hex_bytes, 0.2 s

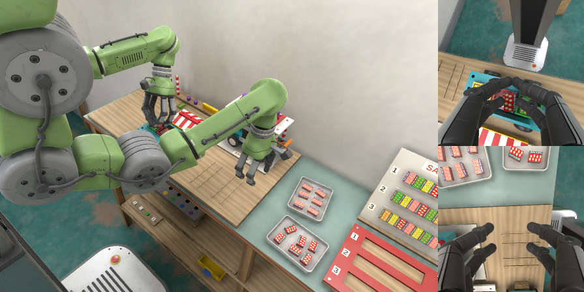R 124 608 539, 0 100 0, -66 0 -75, 50, tips 19 -33 147, 18 33 147, -18 33 147, -18 -33 147. L -179 600 733, -11 88 -46, -88 12 45, 0, tips 18 8 146, 18 -5 146, -18 -17 147, -18 15 146. Base. Camera 732, 3 69 72, 100 -4 0

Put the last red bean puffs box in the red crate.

8077FF8038008008009A48008008008008008008008008008008008007C272488374C8539C2FFE800800800800800800800800800800800800800800800
